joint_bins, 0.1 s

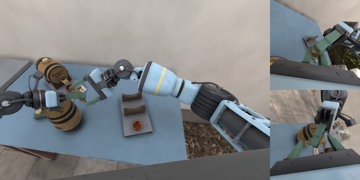R joints 85 9 -72 77 -71 48 -120, 486 172 204, -15 89 -42, 36 45 82, 82. L joints 64 63 -54 115 -76 33 -1, 491 171 200, 37 -82 -45, -59 -58 57, 20. Torso joints 445. Base. Camera 168 -9 594, 63 -8 -77, -12 -99 0

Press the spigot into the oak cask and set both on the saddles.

129 133 130 133 129 130 129 191 128 128 128 128 128 128 128 1 128 128 128 128
